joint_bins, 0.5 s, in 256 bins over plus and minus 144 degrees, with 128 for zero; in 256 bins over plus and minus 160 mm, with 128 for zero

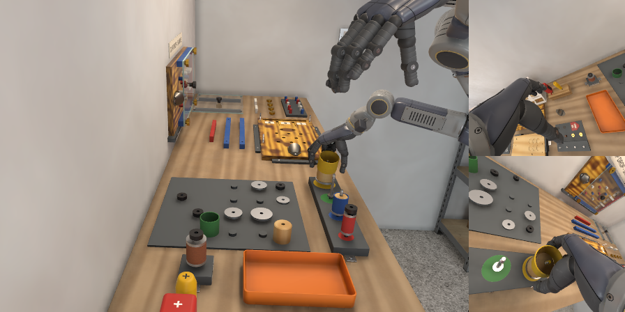R joints 29 -26 12 123 4 -60 3, 278 -383 80, 0 0 -100, 75 -66 0, 73, tips 14 2 125, 24 90 126, 6 91 125, -10 42 60, -22 40 54. L joints -59 93 53 97 -74 -97 -33, 506 106 459, 0 0 -100, -100 0 0, 96, tips 15 12 123, 21 -106 124, 4 -106 125, -13 -107 122, -28 -104 102. Torso joints 735. Base. Camera 821 569 574, -24 -88 -41, -97 24 4

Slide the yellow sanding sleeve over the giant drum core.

128 130 129 134 129 120 127 197 128 128 128 128 128 128 128 128 128 128 128 129 127 129 128 128 128 128 128 128 128 128 255 128 128 128 128 128 128 128 128 128 128 128 128 128 128 128 128 128 128 128
